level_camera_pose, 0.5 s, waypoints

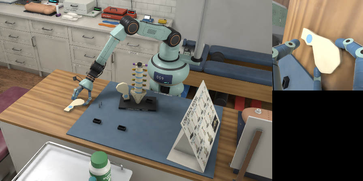R -348 1022 1347, -46 65 -61, 40 76 52, 84, tips 0 -50 147, 44 24 147, -44 24 147. Base. Camera 1054, 2 57 82, 100 -3 0
R413756587454565439540576552084t500500500i500500500m500500500 B500500500

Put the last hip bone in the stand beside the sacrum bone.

R413756587454565439540576552045t500519497i478489496m521489496
